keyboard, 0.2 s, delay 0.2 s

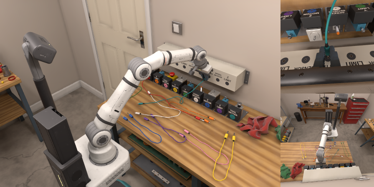R 318 913 1368, 27 92 27, -70 0 72, 11. Base. Camera 1110, -5 59 81, 100 9 0

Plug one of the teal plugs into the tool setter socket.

> d4 w2 x11
